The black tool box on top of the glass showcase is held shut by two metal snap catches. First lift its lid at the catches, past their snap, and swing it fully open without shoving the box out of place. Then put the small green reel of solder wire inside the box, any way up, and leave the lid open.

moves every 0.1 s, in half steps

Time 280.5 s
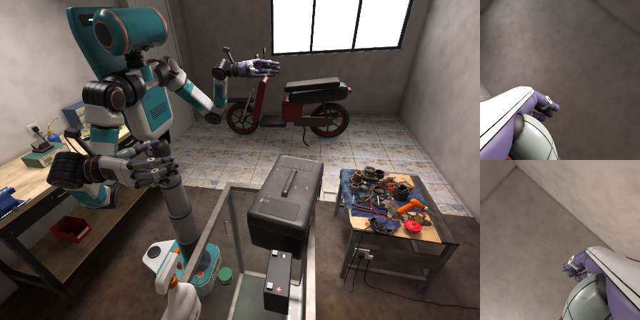C534 R453565358580500560560501420093t515490622i521603619m504605623r487605619l472601598e369627395 L526552491559505419419501441093t515510622i521397619m504395623r487394619l472399598e453619552

hold
Rt507504501i500503499m500501500
Rt534523501i501509496m500510498r500504498
Rt556553489i503523487m500522492r498514493l497504497
Rt551578469i505529479m500531485r497523486l494509493
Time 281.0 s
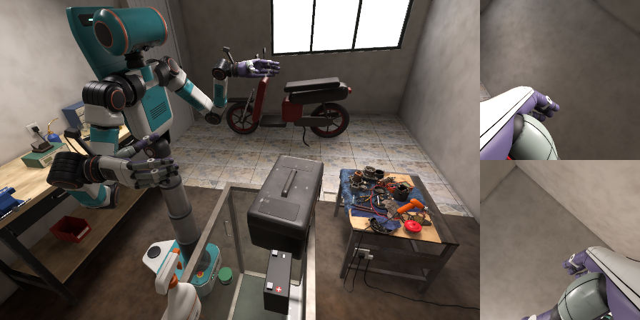C534 R453565358580500560560501420088t549511623i522614614m504615621r487611617l471602598e369627395 L526552491559505419419501441093t515510622i521397619m504395623r487394619l472399598e453619552

Rt515586455i504526478m501534477r496529478l491515487
Rt486566461r497520483l492515485
Rt481535479i501503496m500509492l495506494
Rt491510494i500496504m500499500r499505494l498502497
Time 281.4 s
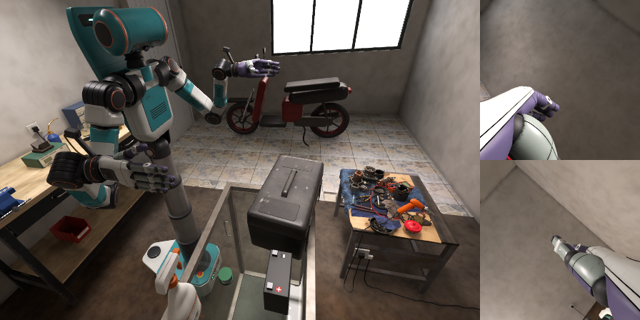C534 R453565358580500560560501420029t564600575i526639594m505648599r483638596l461619584e369627395 L526552491559505419419501441093t515510622i521397619m504395623r487394619l472399598e453619552

Rt496502500i499484512m500490509r500499501
Rt501498502i498467515m500472516r501484511l501493506
Rt501497503i498459510m500459514r502465517l503478513
Rt503496503i498470504m500459507r503458513l505466512
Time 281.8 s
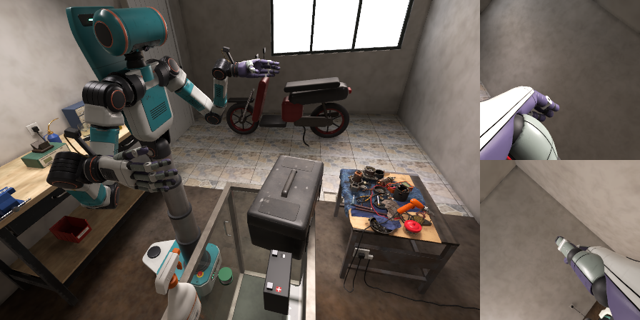C534 R453565358580500560560501420006t561600576i525614609m504629613r484630603l462614588e369627395 L526552491559505419419501441093t515510622i521397619m504395623r487394619l472399598e453619552

Rt504496502m500475501r502467504l504469506
Rt503498501i499493499m500488500r501480500
Rt501498501m500494499r501490499
Rl501496499
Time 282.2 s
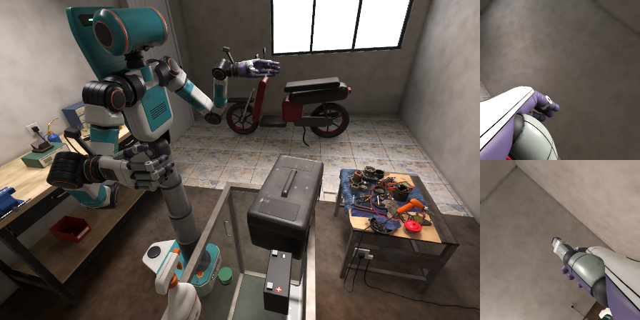C534 R453565358580500560560501420000t565596579i523591610m505595617r486590611l466580597e369627395 L526552491559505419419501441093t515510622i521397619m504395623r487394619l472399598e453619552

R514508506494498504500 L502514492498500504500t500496500i500503501m500504500r500504500l500502501
R536522518486496508500 L508538478492500512500t500493500i500506502m500507500r500507500l500505503
R558534526480494512500 L510558466488500518500t500490500i500509503m500510500r500510500l500507504
R572542532474492514500 L504572458488502522500t500490500i500510503m500511500r500510500l500506503e470528462
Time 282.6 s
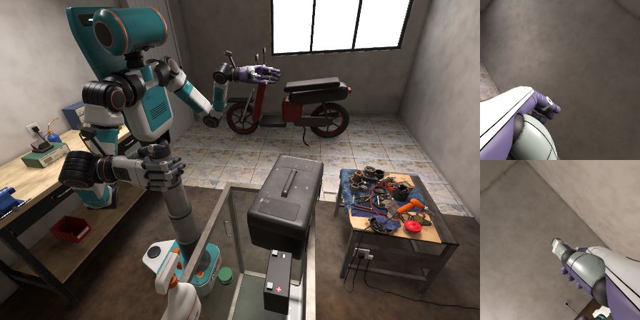C534 R461570362578510562562497422000t564595580i523589610m505592616r487587611l467577596e370627394 L527559486558506419420492441086t515503622i521402621m504402623r488402620l472403601e450623546

R576546534472490516500 L496578458486502526500t500489500i500511502m500511500r500511500l501507503e464528464
R578548536472492518500 L486580460484502528500t500489500i500511501m500511500r500511500l501508503e456530462
R578548538472492516500 L478580460484500526500t500490500i500511501m500511500r500511500l501509503e450528464
R578548538470492516500 L472580460484500526500t500493500i500510500m500511500r500511500l500510503e448524474
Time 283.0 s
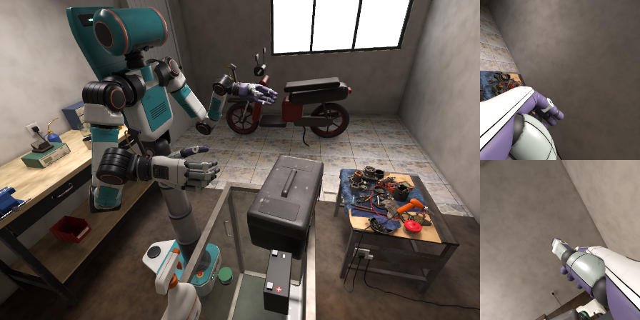C534 R478581370571533562569489428000t564595580i523589610m505592616r487587611l467577596e375625389 L524577477556508418423469444059t515490622i521416623m504416623r488415620l472413605e440630538

R578548536470492518500 L466578462484502528500t500494500i500505500m500505500r500505500l500510502e458516498
R580548538472492518500 L464578466484502528500t500495500m500505500r500505500l500503501e458514502
R580548538472492516500 L466578466484502528500t500494500i500503500r500504500l500503501e462510506
R580546538470490516500 L468578464484502528500t500500499i500504500r500503500e466506508
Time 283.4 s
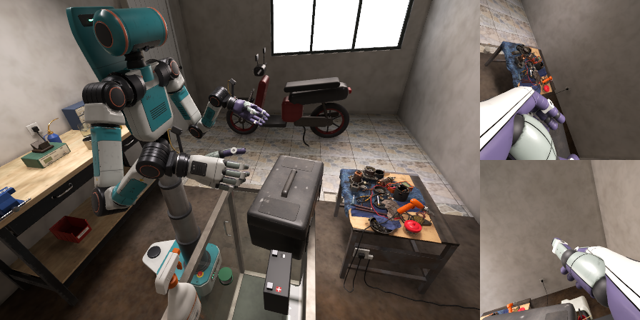C534 R496593378561555557575484436000t564595580i523589610m505592616r487587611l467577596e385622383 L516595469553510416432446450045t515483622i521422623m504423623r488423620l472420607e430633538

R580546538472490516500 L472580462484502528500t501489498i500511499m500506499e462510496
R580548538472492516500 L474580462484502528500t500501500i500501500m500501500l500501500e470506500
R580550538470492518500 L476582462484502528500t499500500e478502506
R580548540470492518500 L478582462484502528500t499502500e474504496
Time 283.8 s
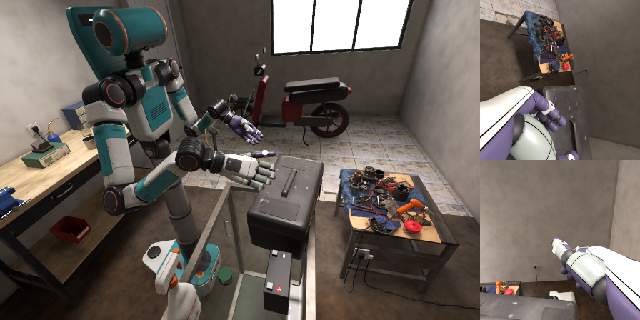C534 R511604384550572549581481445000t564595580i523589610m505592616r487587611l467577596e401619381 L511611461551510414443429458037t516479622i521428623m504426623r488424620l472422607e423634539

R580548542472492516500 L478582460484502528500e470508484
R580548540472492516500 L478582460484502528500e470506480
R580550540472492516500 L482582462484502528500t500500501e474504480
R582550542472490516500 L484582464484502528500e480504482
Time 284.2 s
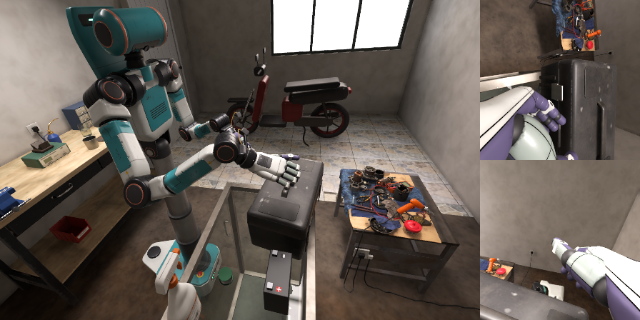C534 R531617393534588532588482456000t564595580i523589610m505592616r487587611l467577596e418615385 L506632451547510412462412470040t515480621i521425623m504425623r488424620l472422607e417636535

R582550542470490516500 L486584466484500528500e486504484
R582548542470492516500 L488586470484500528500
R580548542472492516500 L492588476484502528500
R580550542472492516500 L498588484484502528500
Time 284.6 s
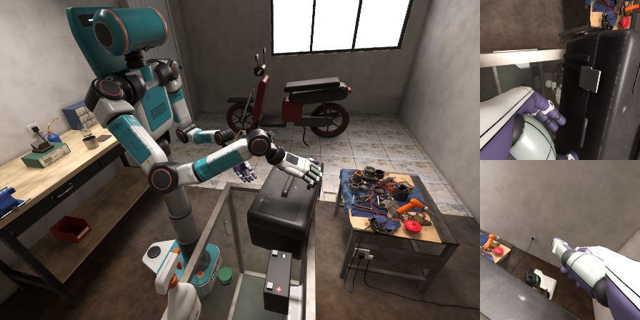C534 R547627400522596516593485465000t564595580i523589610m505592616r487587611l467577596e437608394 L503649444545509411480404480040t515480622i521425623m504425623r488424620l472422607e414636531

R574546540474492514500 L504582490486502526500
R564538534478492512500 L506570494488502522500e522496504
R542526522484496506500 L504546498492502514500e520496508
R516510510 L500518502
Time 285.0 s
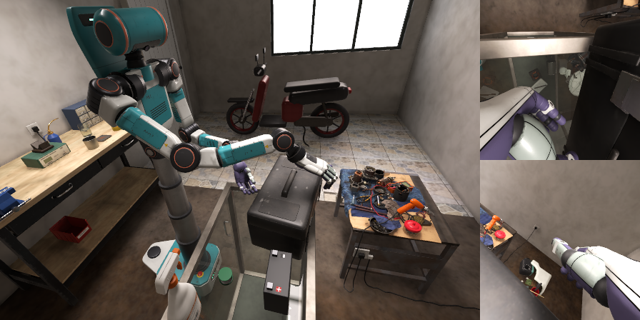C534 R562637407510599497596490474000t564595580i523589610m505592616r487587611l467577596e452598405 L504667442542507410499400491040t515480622i521425623m504425623r488424620l472422607e418636531

R500500504500500500500
hold
hold
R498512502 L506502490
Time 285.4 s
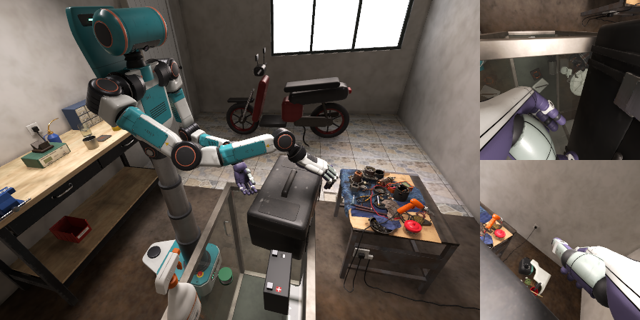C534 R562638408510599497596490474000t564595580i523589610m505592616r487587611l467577596e452598406 L504667442542508409499400491040t515480622i521425623m504425623r488424620l472422607e418636532

R492532504 L514504476500498500500
R488550506500498500500 L518504470
R488558506 L520506474500498500500
R486552508 L520504480
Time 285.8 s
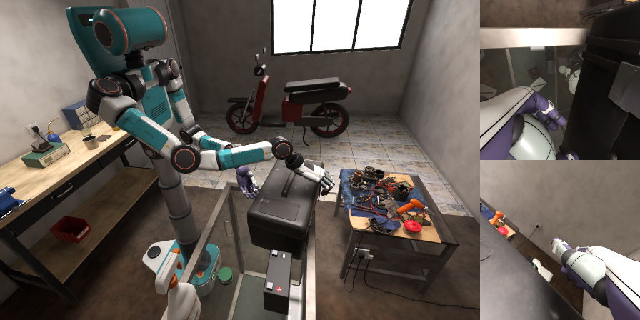C534 R560648409510599497596490475000t564595580i523589610m505592616r487587611l467577596e450601407 L508669437543508410499400491040t515480622i521425623m504425623r488424620l472422607e421635526

R484538508 L520502484
R484528508 L518500486
R484524506 L518498490
R488518504 L514500494
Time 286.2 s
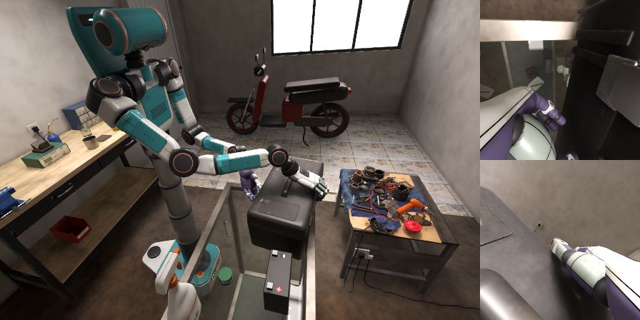C534 R557654410510599497596490475000t564595580i523589610m505592616r487587611l467577596e447605408 L511669434543508410499400491040t515480622i521425623m504425623r488424620l472422607e425635522

hold
Rt500499502
hold
Lr500501500l500501500
R494506502t501498503 L506498498t500503500i500497500m500497500r500497500l500498500
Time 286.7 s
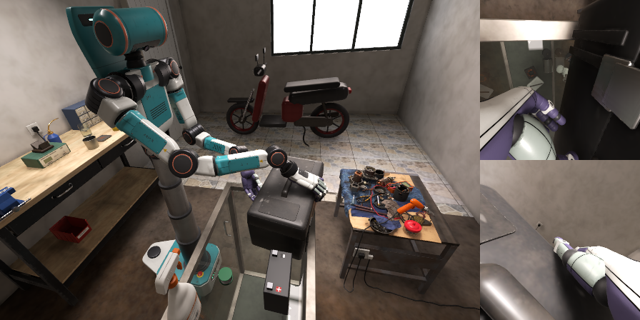C534 R557655411511599498596489475000t563597578i523589610m505592616r487587611l467577596e446606408 L513669433543508410499400491040t515480622i521425623m504425623r488424620l472423607e426634522

R486508504 L516496492500500496500t500507500i500493500m500493500r500494500l500494499
R482510504t502497504 L520494490498500494500t500510500i500491500m500490500r500490500l500491498
R482512504t504495504 L520492490t502513500i500489500m500489500r500489500l500490497
Rt503495505 L520488490t503518500i501487499m500489500r500489500l500492497
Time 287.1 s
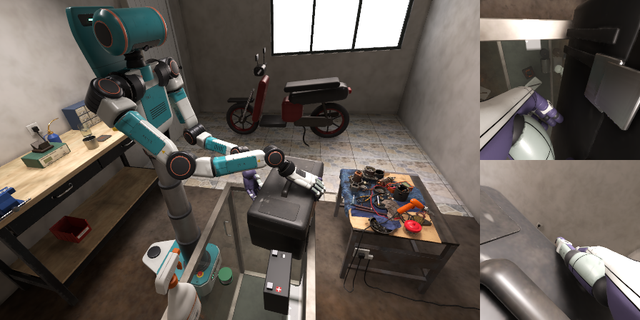C534 R555655412511599498596489474000t561600577i523591610m505592616r487587611l467581597e445608407 L515669432543507410497400491053t511485621i519419623m504415623r488415620l472414605e428634520

R490514502t503495505i501497500l500495499 L518486490t506521499i503482497m500489500r500489500l500492497
Rt505493506i501496500l500494499 L518484492498498496500t508525498i503480495m500489500r500489500l500491496
Rt506493506l501493499 L516478492t509529497i504480494m500489500r500490500l500491496
Rt506492507i500495500l501492500 L514474492t512534496i504483494m500490500r500490499l500492496e512498498
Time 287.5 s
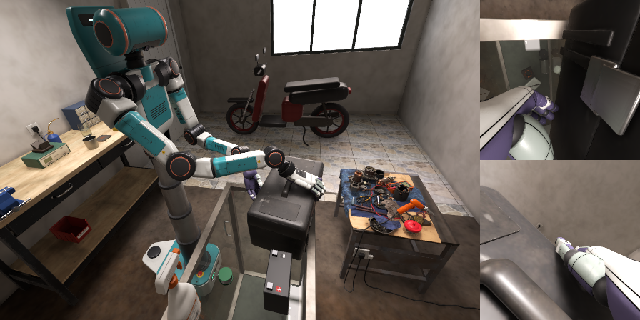C534 R555655411511599499596489475000t561599577i524591610m505592616r487587611l467581596e444608407 L516669432543507410497400491081t505493621i520393618m504400623r487399620l472402600e428634520

R488514506t508491507l501492500 L514472492t514535494i504489495
Rt508491508i500495500l501491499 L512470492t518537492i503495497
Rt508490508l501491499 L512470492t520532490i503501501r500499500
Rt507491507l501491499 L512474494t515520491i504506503
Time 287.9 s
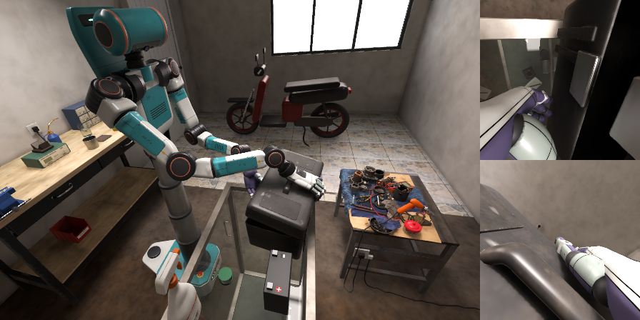C534 R555655411512599499596489474000t561599578i523587610m505592616r487587611l467579596e444608407 L516667432543508410498400490093t518519620i520380611m502392622r487394619l472398598e429634520

Rt508490507l501491499 L512472496t511514492i505509505m502503500
Rt508489508i500499500 L512474496t505509494i505513507m503505501
Rt509488509l501492499 Lt503506495i505517508
Rt510487509i500501500 Lt499505496i505520510m504508502
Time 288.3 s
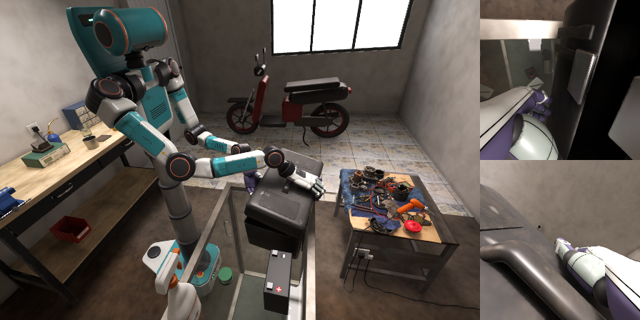C534 R555655412512599499596488474000t561598578i524586610m505592616r487587611l467576596e444608407 L516666432543509410500401490093t528522618i520380610m502390622r487394619l472398598e429634520

Rt512486509i500502500 Lt493504497i505523511m504509502
Lt492502497i505525511m504509502
R500508502 L512476496500500492500t492501497i505529511m504509502
R516492494t512486508i500501500 L508472500508500496500t491501497i505529510
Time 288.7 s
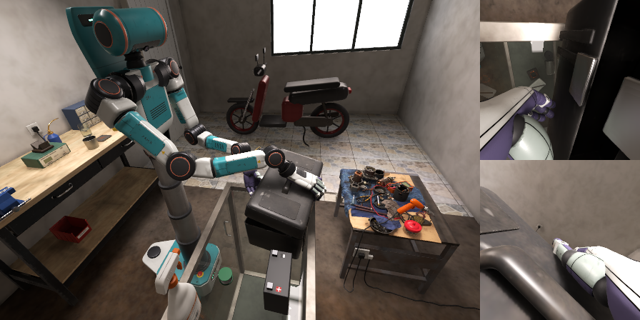C534 R556654411512599500596489474000t564594581i524588610m505592616r487587611l468574596e445608407 L515666433543513411502401487093t521514619i520391617m506399624r487394619l472398598e429634520

R524472486494498504500t511487507 L506474506514500498500t495501497
R522450480t509490504l500498500 L502480510518500500500t495500498m499497500
R510426470t502500499l499503501 L498484512518500502500t501502498m498495499
R494410462t496507495l499506501 L494488512518500504500t500505499i502503501m498495499
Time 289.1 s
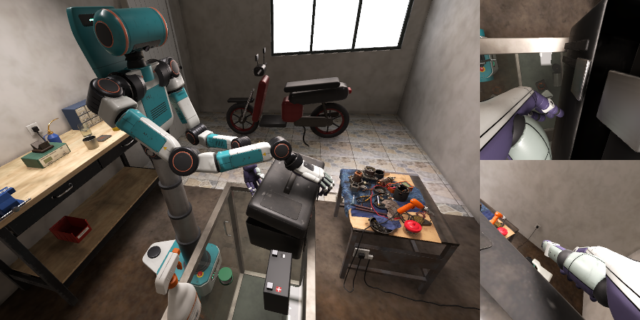C534 R559642405510599498596489475000t573585585i524588610m505592616r487587611l468572596e449602405 L515664435542527414506404473090t517509618i524412623m505397623r487394619l472398598e431633519

R478408458t494509494 L492492510514500504500t501508499i502498499
R466412458498500500500t493508496l500504500 L496494504t500508499i498488497
R448432456494498502500t494506498 Lt498508499i497487497
R426458456490496502500l500501500e448514438 L500494500t499508499i496489497
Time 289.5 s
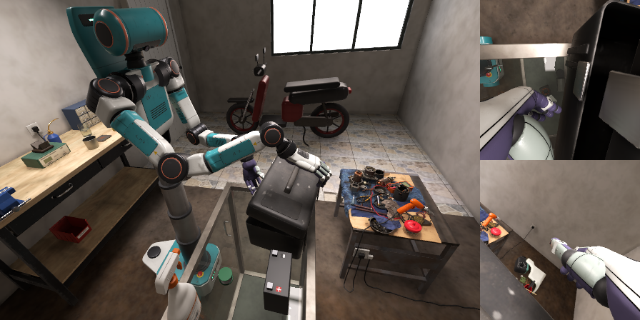C534 R550625396510599494597489477000t566595580i524588610m505592616r487587611l467577596e444601394 L514663436542531415508405469093t518513619i523400620m504395623r487394619l472398598e432633518

R410480456486496502500t498502499e432522436 Lt498508498
R404492458486496502500e426522440 Lt499508498
R404498460486496504500 L500496500t499508498
R404500460486496504500 Lt499506498
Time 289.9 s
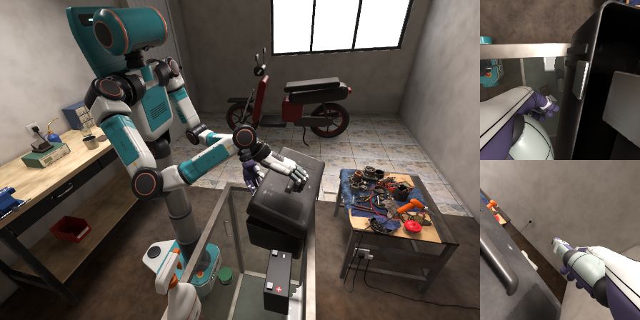C534 R529623386509598483597488481000t564596580i524588610m505592616r487587611l467577596e427606381 L515662436542531415507405469093t516517619i521397619m504395623r487394619l472398598e432633518

R404500460486496502500 L500496500t500506498
R404498460486496502500 L498496500
R402498460486498504500 L498494500t500505498
R404500460486498504500 L500496500
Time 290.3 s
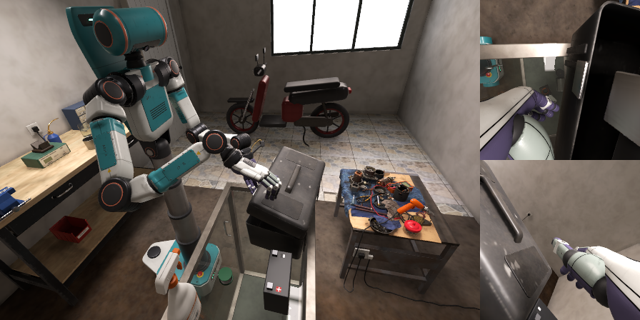C534 R507622377509596473598487485000t564596580i524588610m505592616r487587611l467577596e408606370 L514662436542531415507405469093t516518619i521397619m504395623r487394619l472398598e432633518

R404500460486496502500 L502490500502500500500
R404500458486496502500 L502480500504500502500
R404504458486496504500 L502468500510498504500t502504498e524492494
R406512460486496504500 L506460502514498506500t500504498
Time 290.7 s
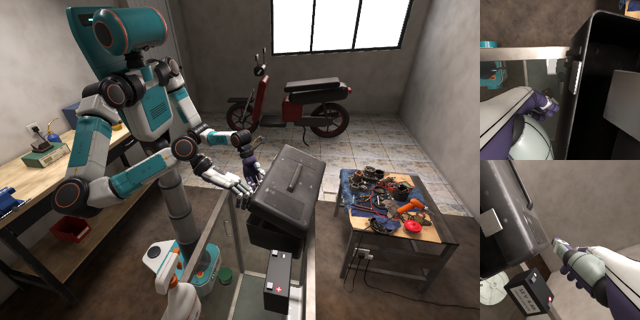C534 R488622369508593464599487489000t564596580i524588610m505592616r487587611l467577596e385598360 L515658436542535417509407465093t516519618i521397619m504395623r487394619l472398598e435632517

R424536470486498502500 L510452502520500508500
R452570482490498502500e442484496 L512446502526498508500
R474594488494498502500 L518444500528498502500t502504498
R488602492496500502500 L526444498530498492500t499504498e560468482
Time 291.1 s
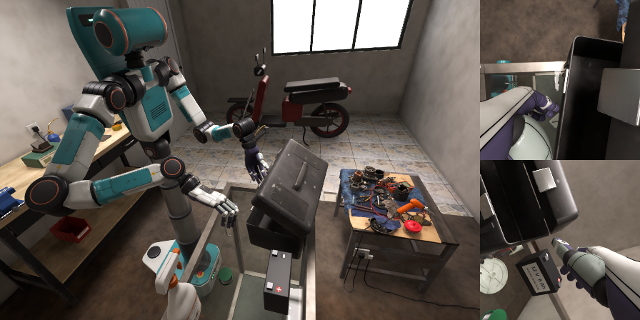C534 R476636364508590457599487492000t564596580i524588610m505592616r487587611l467577596e370594358 L518647437541551425513415449093t515519618i521397619m504395623r487394619l472398598e445627511

R492604498496500500500 L530452494522498484500t502504499e550472492
R494602500496500500500 L532466494508502482500t499503499
R494594500 L530476492500504482500
R496580500498498500500 L530478490498502482500t503503499
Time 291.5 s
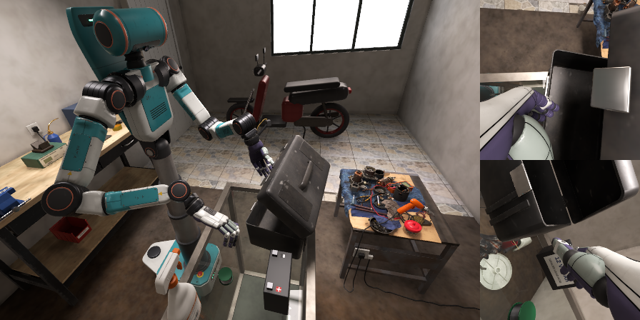C534 R475659363507589455599488492000t564596580i524588610m505592616r487587611l467577596e368605366 L525639436548552429501419441093t514520618i521397619m504395623r487394619l472398598e452623510

R496554500 L540472484496504478500t501503499
R496522500 L556464478492508474500t502503499
L562462474488510476500t502502499e528480500
L560466474486508484500e536474500
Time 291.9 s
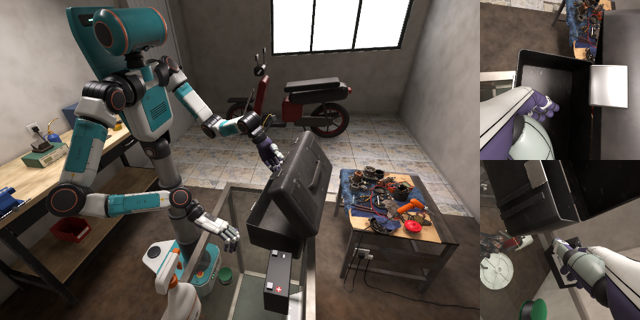C534 R474666363508589454599488494000t564596580i524588610m505592616r487587611l467577596e368608369 L538631430552537423482417448093t515522617i521397619m504395623r487394619l472398598e457620510

L556472476488506494500t501501499e540468494
L552474478t500501499e538464482
L546476478e532464474
L540482480t501493504e530466480
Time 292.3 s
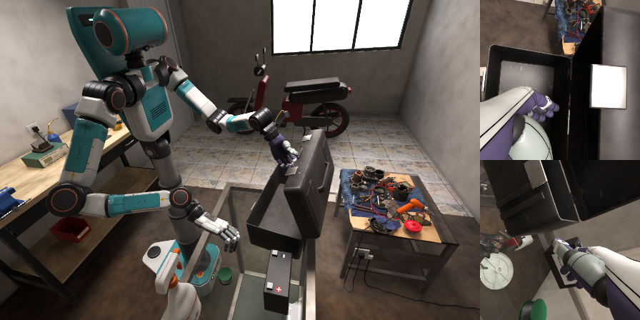C534 R474666363508589454599488494000t564596580i524588610m505592616r487587611l467577596e368607369 L549625424551533421480415452093t516522617i521397619m504395623r487394619l472398598e465612506

L532488486t501489505e532466492
L528492488t501489505e528468496
L522494492t499493502e520474494
L516494494t498497501e514482496
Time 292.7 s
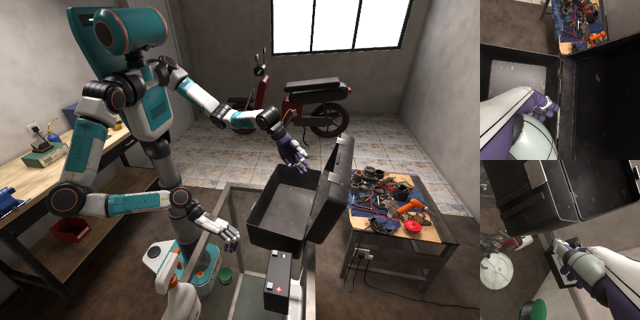C534 R474666363508589454599488494000t564596580i524588610m505592616r487587611l467577596e368607369 L555624421551533421480415451093t516510622i521397619m504395623r487394619l472398598e471605504

L508496496e510488498
Le504496500
hold
hold
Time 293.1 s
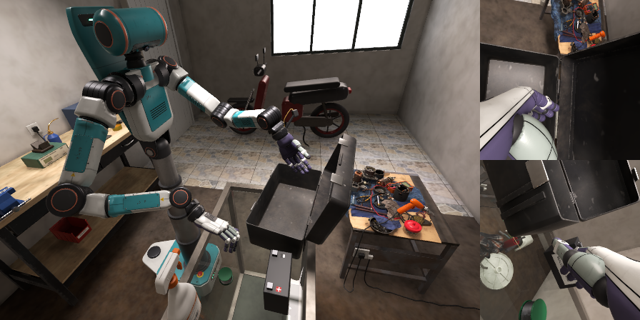C534 R474666363508589454599488494000t564596580i524588610m505592616r487587611l467577596e368607369 L556624421551533421480415451093t515510622i521397619m504395623r487394619l472398598e472604504

L500498500
Rt503497502i499501501m500499500
Rt512475516i498505506m500487499r500494500l500498500
Rt504445534i495510509m500469495r500480497l502490499
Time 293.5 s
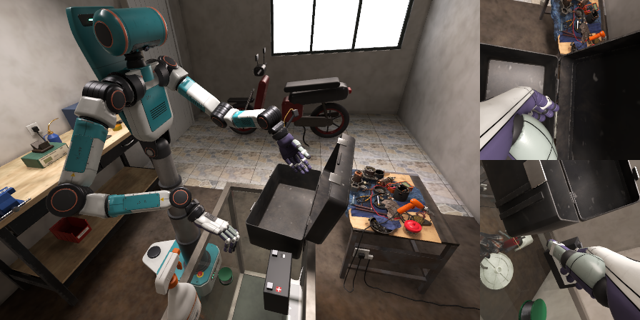C534 R474666363508589454599488494000t569590584i523590612m505589616r487586611l467576596e368607369 L556624421551533421480415451093t515510622i521397619m504395623r487394619l472398598e472603504

Rt475420540i494510508m501456482r503456482l507472493
Rt444422528i494507504m502459474r504455472l511463482
Rt448446510i497504500m502475478r504470476l509470481
Rt468475499i499503499r502488486l508485485
